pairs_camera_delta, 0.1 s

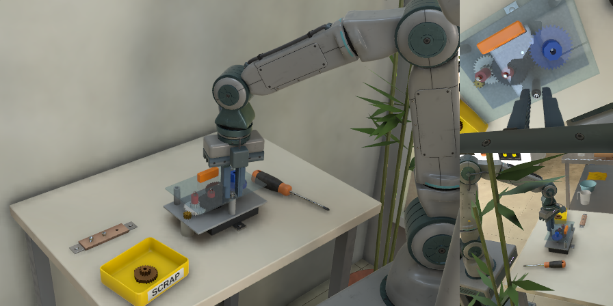R 5 75 1236, -2 87 48, 95 -13 27, 15. Camera 1617, 2 -87 -49

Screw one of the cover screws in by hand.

position x=+0 y=+0 z=-1 rotation rx=+0.8 ry=-24.6 rz=-13.3
